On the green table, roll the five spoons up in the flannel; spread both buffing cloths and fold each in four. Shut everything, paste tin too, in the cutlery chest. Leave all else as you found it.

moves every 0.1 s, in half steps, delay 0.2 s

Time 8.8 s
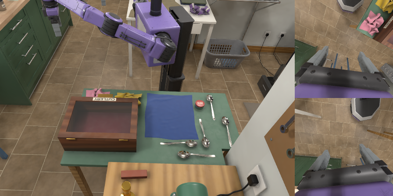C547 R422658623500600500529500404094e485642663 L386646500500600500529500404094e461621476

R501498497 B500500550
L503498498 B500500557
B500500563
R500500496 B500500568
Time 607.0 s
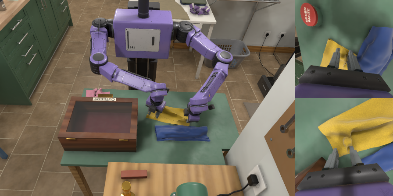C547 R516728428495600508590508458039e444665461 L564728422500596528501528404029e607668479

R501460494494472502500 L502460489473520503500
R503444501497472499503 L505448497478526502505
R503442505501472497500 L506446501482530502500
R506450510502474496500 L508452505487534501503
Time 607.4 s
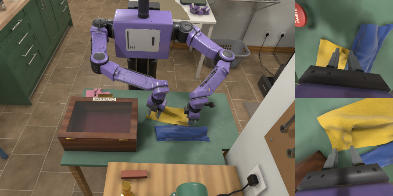C547 R516725426492600500595508470042e444663460 L564724418500599510493510401034e611667482

R506460517501476494500 L508460509492538503500
R508466523501478494500e483492499 L510466515496540500504
R507470533500480493500e482496497 L511472521498542501500
R507476541501480494503e478498500 L511476529497542499500
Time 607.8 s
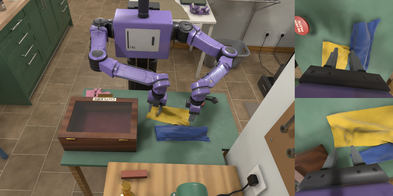C547 R517717428494600500599506484042e442659460 L565717419501600503475503403041e615665486

R507482545501482494500e483500499 L512480530498538501500
R507486545501482494500e481504500 L510486531498536501504
R506492539501486494500 L510492527498528501500e515506524
R504496533502488496500 L508496521498522501500e513506520
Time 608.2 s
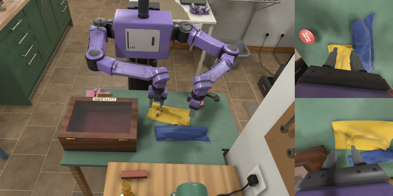C547 R518713434498600499600502494045e439659460 L567713423501600501454501411045e618664490

L506498513
L502498506500508500500
R500500504
R501500502500500500500 L500500500
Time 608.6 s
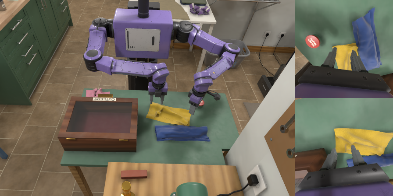C547 R518712439500600500600500501045e437660460 L568712426500600500444500417045e620665492

hold
hold
R503500501499500498497 L498500501500494500500
R507500503501500497491 L497502502499488503500
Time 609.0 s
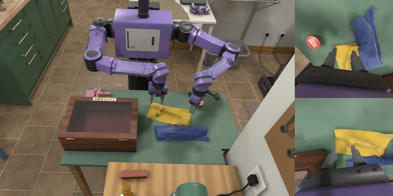C547 R519712439500600500600500501045e437660460 L568712426500600500443500418045e619665492

R510502505500500496500 L493504504502480506500
R517504508500500496493 L492506505503472508503
R521510510500500493500 L490512506503466508500
R524512511500500493493 L487516506502464511500
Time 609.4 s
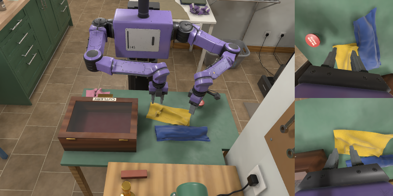C547 R520713439502600500600498501029e438660460 L568713427498600501450500413046e620665493

R525516510500502493500 L485520507502464511500
R525518510500502493492 L484524505502462511500
R525522510500502493500 L483526506502462511500
R525526510499500491495 L483530506502462511500
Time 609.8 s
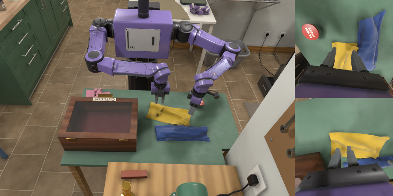C547 R524715441505600500600495500014e439662460 L565715428493600501469499405048e620665494

R526528512499500491500e508530505 L482532505502464511500e502518506
R527530513499500491500 L482534505504468510500e502518506
R530538514500500493500 L477540505503472508500
R530544514500500493491 L475546506503478508500
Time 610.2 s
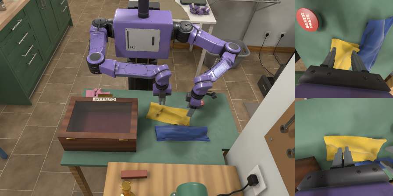C547 R528719443510600500600490500009e441666460 L563720428487599500488499401048e621667495

R524548511 L480548506502484506500
R516546506498500494500 L486544504500488504500
R508540502500500496500e502528506 L494536502
R503532498e499524506 L497528502501496502500
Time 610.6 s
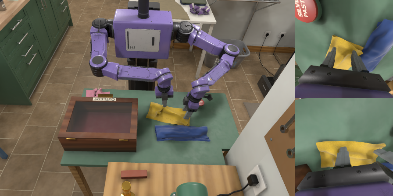C547 R532726445513599500599487500000e443671461 L560728429483599500499500400048e621669495

R501520497 L498516501
L500508500
hold
L500502500500500500503
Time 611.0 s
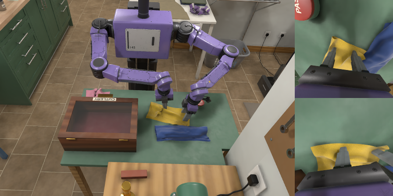C547 R533730444514599500599486500000e443674462 L559731429483599500501500400048e620670495

L500502500500500500503
L500502500500500500497
hold
hold
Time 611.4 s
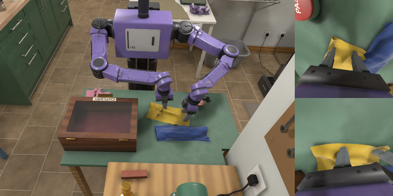C547 R533730444514599500599486500000e443674462 L559731429483599500501500400048e620670495

R500500493
R500500486
R502500473
R501502464 L500502500500500500503
R500502452e514504503
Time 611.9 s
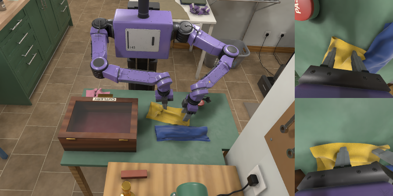C547 R533730443514599500599486500000e443673462 L559731429483599500501500400048e620670495

R499500446e518504503
R498500444e517504504 L500502500500500500497
R496500448
R486500464499500506500
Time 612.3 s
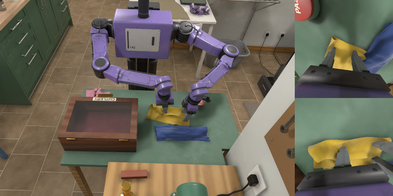C547 R533730435514599500599486500000e446674462 L559731429483599500501500400048e620670495

R476500477500500512500
R461500491500500519500
R448502497500500522500e494488494
R440500503499500524500e481488496 L500502500500500500503
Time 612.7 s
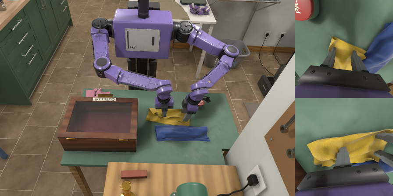C547 R530731430509600500600491500000e447672462 L559731429483599499501500400048e621670495

R437500505500500522500
R433500507501500521500
R434500509500500519500 L500502500500500500497
R435500510500500519500e468484494
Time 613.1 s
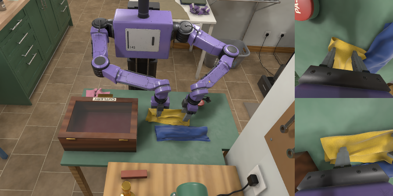C547 R520731431497600500600503500000e444670461 L559731429483599499501499400050e621670495

R441500512500500519500e472488497
R452498510502500518500
R465496508501500516500
R481484507500500512500
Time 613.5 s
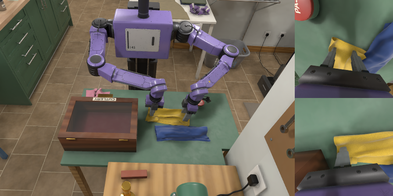C547 R511731432488599499599512500000e439668461 L559731429483599499501499400048e621670495

R491470508 L500500500502500499503
R498456508
R498450508501500502510e498472497
R499448510501498497506e489476498 L500502500500500500497
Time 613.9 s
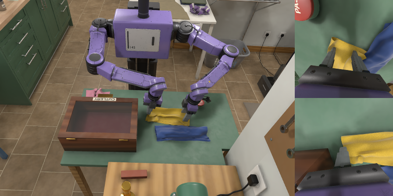C547 R508727434483598499599517500000e438664460 L559731429483599500501500400050e620670495

R499452513501494494497e485482498
R498456515502492492500e476482499
R495458518501490490506e471488499
R492460521501490490500
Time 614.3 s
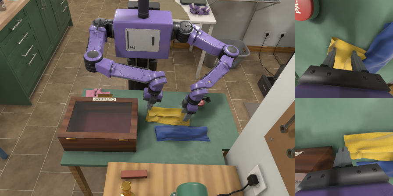C547 R508719435485599499599515502004e436661460 L559731429483599499501500400048e620670495

R489460524501490490500
R487462527502490489500
R484464531502490489504 L500500500501500502503
R483466532502490489500
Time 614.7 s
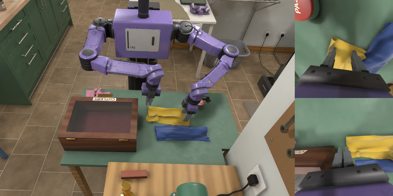C547 R506713439491600499599509508008e430659460 L559731429483599499501500400048e620670495

R480468536502490492500
R480470536502490492500e458494505 L500502500500500500497
R479474535502490492503e462498508
R483480530e468502506
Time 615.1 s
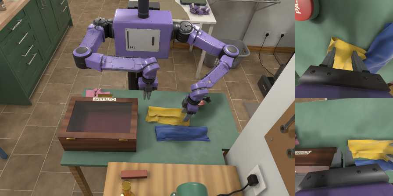C547 R504708444496600499599504514012e423656461 L559731429483598500501500400048e621670495

R486486523501494494500
R492490514
hold
L500502500500500500503
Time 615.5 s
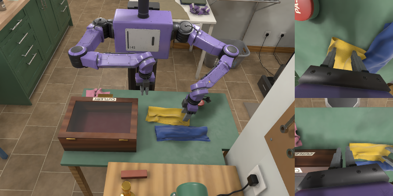C547 R501705448500600500598500517015e419657462 L559731429483599499501500400048e621670495

hold
hold
L500502500500500500497
hold
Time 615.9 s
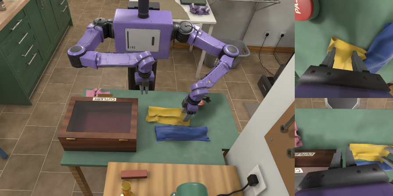C547 R501704449500600500598500518015e418657462 L559731429483599499501499400050e621670495

hold
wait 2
L506502501502500499500
L514502503502498496500
L529504505502496492500
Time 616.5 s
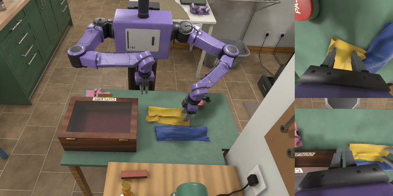C547 R501704449500600500598500518015e418657462 L559731429483599499501499400047e621670495

L545506507501492487500
L559506507502490485500
L566506507503490482500
L571506504504490483500
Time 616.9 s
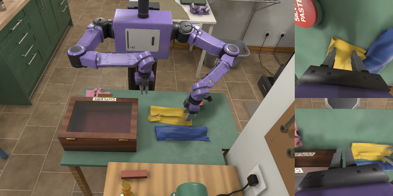C547 R501704449500600500598500518015e418657462 L565731430488599499504500400047e622669497

L570504503
L572504502502494492500
L572504502501494494500
L572504502501494494500
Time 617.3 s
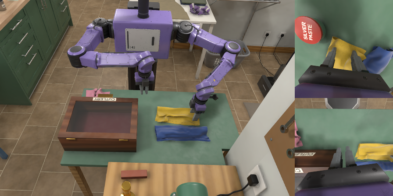C547 R501704449500600500598500518015e418657462 L576732431495600500508500400047e624667500

L572504502501494494500
L571504500501494494500
L571502500502494496500
L571502500502494496500
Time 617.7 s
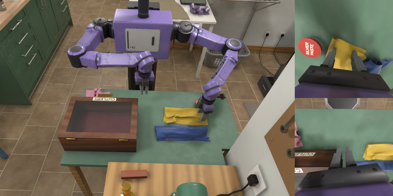C547 R501704449500600500598500518015e418657462 L586732431498600500511500401047e626665505

L569502501
L569504501
L569502501499498498500
L571502500
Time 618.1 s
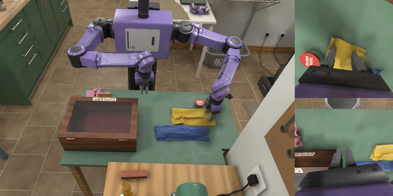C547 R501704449500600500598500518015e418657462 L597732431500600501514501401047e627663508

L571502500500498500500
L571502500
L569502501
L569502501502498499500
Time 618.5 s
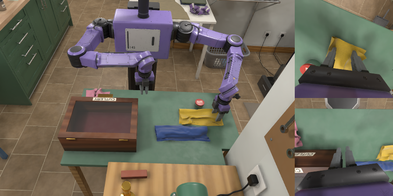C547 R501704449500600500598500518015e418657462 L608732431500600500514500401047e628662511

L569502501
L567502500
L564502500500498500500
L555502501
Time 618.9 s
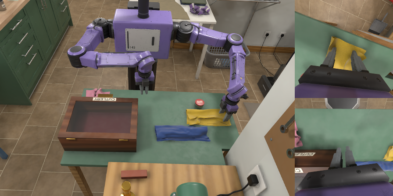C547 R501704449500600500598500518015e418657462 L618732431500600501515501401047e629662513

L543504501
L531504500
hold
hold
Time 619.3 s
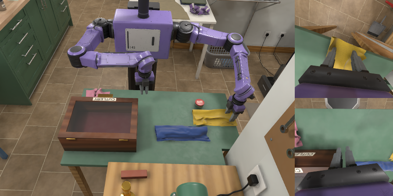C547 R501704449500600500598500518015e418657462 L626732431500600500516500401047e629661513

hold
hold
L506502501
L510502501
L517502501
